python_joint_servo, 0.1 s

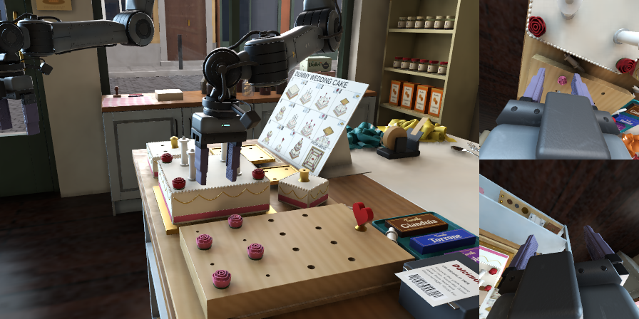R joints 14 3 11 78 -5 -93 -6, 508 -332 946, 0 0 -100, 0 -100 0, 94. L joints 11 7 -3 76 -59 -78 -62, 462 200 900, 5 -6 -100, -83 55 -7, 54. Torso joints 647. Base. Camera 1091 589 1182, -84 -45 -32, -47 88 0
right.servo_j([0.245, 0.044, 0.196, 1.366, -0.094, -1.616, -0.107])
right.gripper.move(0.094)
left.servo_j([0.188, 0.114, -0.055, 1.332, -1.036, -1.363, -1.086])
left.gripper.move(0.054)
torso.move(0.647)
base.move(0.000, 0.000, 0.000)

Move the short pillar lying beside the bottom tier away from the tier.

left.servo_j([0.191, 0.130, -0.066, 1.330, -1.123, -1.371, -1.150])
